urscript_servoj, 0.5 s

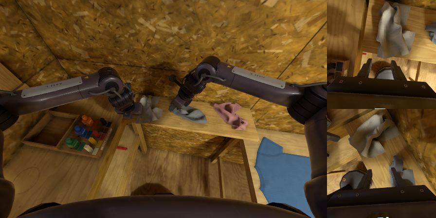R joints 82 35 -88 92 -64 -8 88, 560 -54 1120, 24 32 -92, 83 -55 2, 50. L joints 83 43 -92 106 -74 -22 145, 516 148 1098, 31 -3 -95, -9 -100 0, 50. Torso joints 931. Base. Head 0 52. Camera 133 -1 1635, 62 0 -79, 0 -100 0
servoj([1.4355, 0.6059, -1.5416, 1.6098, -1.1130, -0.1329, 1.5308]) # right
rq_move(138) # right
servoj([1.4470, 0.7503, -1.6125, 1.8432, -1.2880, -0.3836, 2.5234]) # left
rq_move(138) # left
set_torso([0.931])
set_base([0.000, 0.000, 0.0000])
set_head([0.0002, 0.9002])

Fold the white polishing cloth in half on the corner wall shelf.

servoj([1.4124, 0.3137, -1.6241, 1.1769, -1.0732, 0.0245, 1.2074]) # right
servoj([1.4066, 0.6617, -1.6286, 1.6838, -1.2592, -0.3639, 2.4645]) # left
set_base([0.000, 0.000, 0.0003])
set_head([-0.0011, 0.9000])
